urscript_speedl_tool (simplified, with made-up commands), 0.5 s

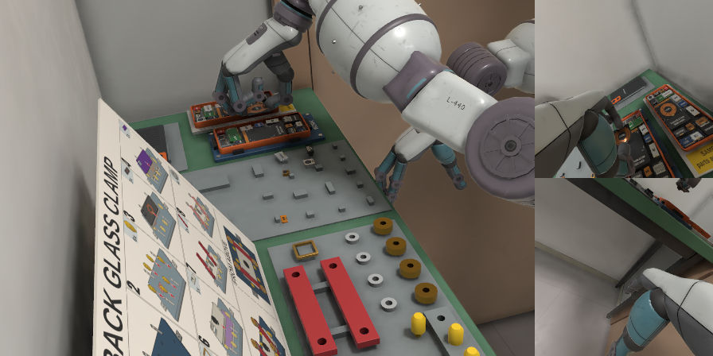R 227 731 1050, 9 100 2, -99 9 -4, 119, tips 21 -14 152, 30 130 154, 6 130 154. L -74 497 990, 0 100 -1, 97 0 24, 17, tips 24 -31 133, 25 -84 135, 9 -54 84. Base. Camera 1407, -6 54 84, 99 11 0

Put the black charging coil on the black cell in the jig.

right: speedl(in_tool([0.000, 0.000, 0.000, 0.00, 0.00, 0.00]), a=5)
right: rq_move(0)
right: set_thumb([0.000, 0.000, 0.000])
right: set_index([0.000, 0.000, 0.000])
right: set_middle([0.000, 0.000, 0.000])
left: speedl(in_tool([0.002, -0.001, 0.071, 0.01, 0.02, 0.00]), a=5)
left: rq_move(225)
left: set_thumb([0.000, 0.000, 0.000])
left: set_index([0.000, 0.000, 0.000])
left: set_middle([0.000, 0.000, 0.000])
set_base([0.000, 0.000, 0.000])
